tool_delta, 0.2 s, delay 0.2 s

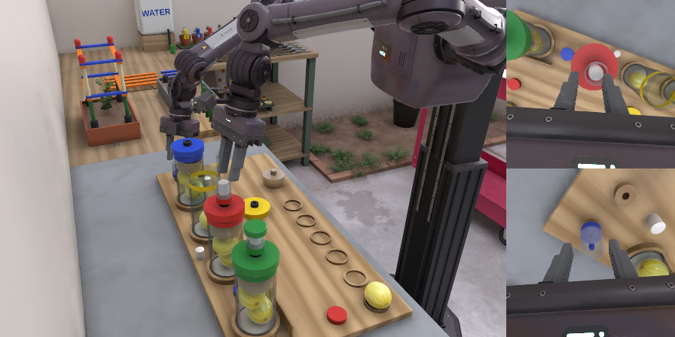R -231 637 1189, -10 97 -24, 92 0 -39, 46. L -52 444 772, -21 97 -16, -60 0 80, 30. Base. Camera 727, 0 49 87, 100 1 0

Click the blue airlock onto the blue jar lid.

R498501528500499500474 L456417499501500493521 B500500500
